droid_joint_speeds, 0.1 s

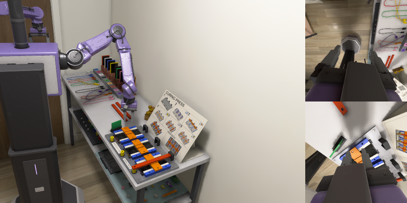R joints 144 53 -92 125 100 -44 -152, -49 -536 82, -1 -1 -100, -27 -96 1, 33. L joints 142 -13 38 67 12 -90 67, 515 -46 374, 0 0 -100, 0 -100 0, 94. Torso joints 830. Base. Camera -1299 -196 923, 82 -32 -48, -32 -94 9

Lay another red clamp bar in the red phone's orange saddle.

[-0.04, -0.49, 0.69, 0.12, -0.18, 0.42, -0.40, 0.65, 0.01, 0.01, 0.00, 0.01, 0.00, 0.01, 0.00, 0.00, 0.000, 0.000, 0.000, 0.00]
